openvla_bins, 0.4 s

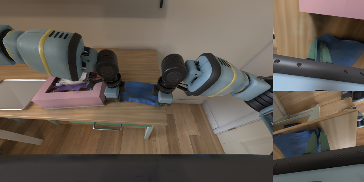R 111 59 447, -1 61 80, -11 79 -60, 10. L -92 39 462, 1 61 80, 5 -80 60, 9. Base. Head 0 52. Camera 402, 0 -62 -79

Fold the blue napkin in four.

128 128 128 128 128 128 20 127 127 127 127 128 128 14 128 128 128 128 128
